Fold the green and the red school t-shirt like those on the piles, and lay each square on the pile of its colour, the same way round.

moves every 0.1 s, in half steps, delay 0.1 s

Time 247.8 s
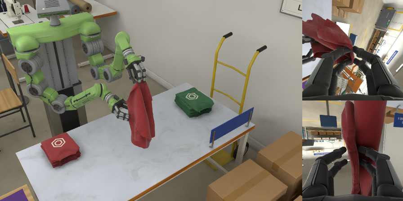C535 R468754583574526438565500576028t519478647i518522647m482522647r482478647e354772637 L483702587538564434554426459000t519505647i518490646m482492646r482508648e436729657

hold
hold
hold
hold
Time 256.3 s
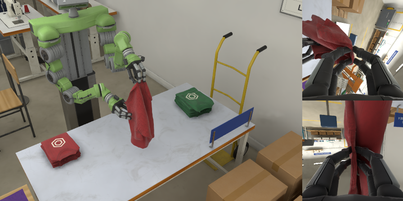C535 R468754582574526438565500576000t519496648i518511648m482508648r482492648e366773663 L483702587538564434554426459000t519505647i518490646m482492646r482508648e444722674

R499488494494496510500 L511498505498500499500
R499482490489496514500 L519496507
R500480486486494519500 L525498509497500498500
R498476485486494522500 L527498510
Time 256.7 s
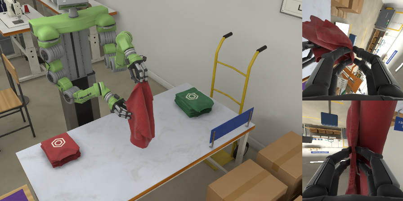C535 R468752580573529438561512578000t519496648i518511648m482508648r482492648e368771660 L487701588539563433553425460000t519505647i518490646m482492646r482508648e446722675

R498474485486494522500 L525500509496500500500
R500476486486494522500 L525498509496500500500
R501474487485492521500 L524500508497500498500
R501474487486492522500r500545464 L524500508497500498500
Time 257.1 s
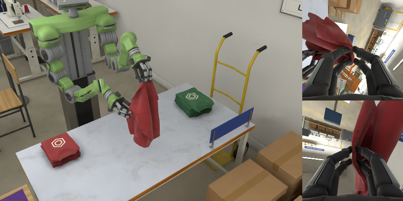C535 R468747576571534438554530579000t519496648i518511648m482508648r482492648e372766656 L493702589539561431552424462000t519505647i518490646m482492646r482508648e449724676

R501472487486494522500 L525502506497500498500
R501474487483494523500 L523504505497502498500
R501474487483494523500 L522504507497500498500
R501474487486494522500 L522504507496500500500
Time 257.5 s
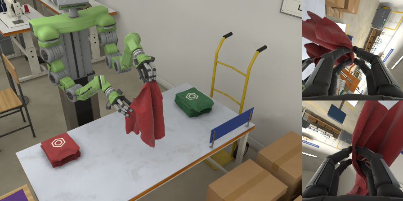C535 R468742573568539438544547577000t519496648i518511648m482507648r482493648e376761653 L498703590540559430551422463000t519505647i518490646m482492646r482508648e452726677

R503474488486494522500 L522504507496500500500
R503476488485494521500 L523506505497500498500
R502476489485492521500 L521506504497500498500
R503476488486492522500 L520506506497500498500
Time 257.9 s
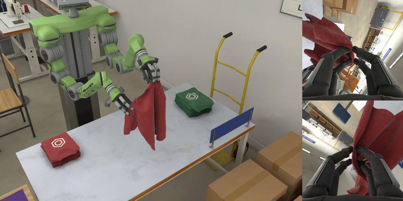C535 R469737570565543437532561573000t519496648i518511648m482507648r482493648e380756649 L503704590540557428550421465000t519505647i518490646m482492646r482508648e454728678

R503476488486494522500 L520508506497502498500
R505476489485494521500 L520508506497502498500
R505476489485494521500 L518510504496500500500
R506476490486494522500 L518510504
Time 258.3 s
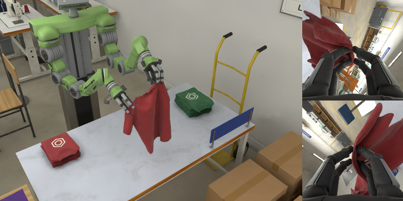C535 R470733567561546435518572567000t520496648i518511648m482507648r482493648e384750647 L508706591540555426549419467000t519505647i518490646m482492646r482508648e457730680

R505478492486494522500 L520512503497500498500
R504478490485492521500 L520512503
R506478490485492521500 L517514503497500498500
R506476490485494521500 L517512503497500498500
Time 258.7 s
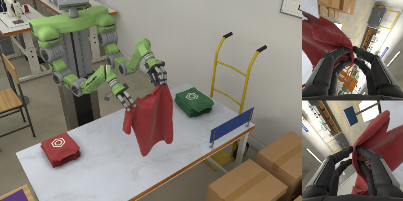C535 R472728564557548433502581559000t520496648i518511648m482507648r482493648e388745645 L512709591540553425548418468000t519505647i518490646m482492646r482508648e459733682

R505478492486494522500 L517514503497500498500
R505478492486494522500m500455464 L517514503496500500500
R506476490483492523500 L518516502496500500500
R508478491485492521500 L516516501497502498500
